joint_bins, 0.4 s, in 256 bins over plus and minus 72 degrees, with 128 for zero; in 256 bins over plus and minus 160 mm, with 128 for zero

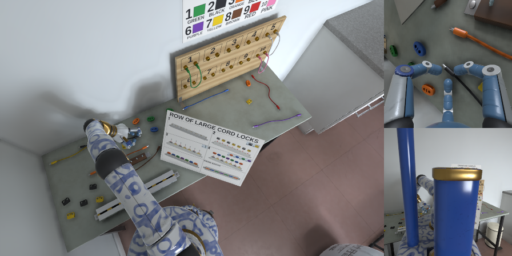R joints -22 76 1 55 -35 66 -50, 622 92 15, 2 -55 -84, -3 84 -55, 26, tips 0 -21 132, 18 11 133, -18 11 133. Torso joints 586. Base. Camera 169 -30 1016, 38 -16 -91, -30 -95 4

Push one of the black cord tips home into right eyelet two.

128 130 128 126 128 128 128 47 128 128 128 128 128 128 128 128 128 128 128 128 128
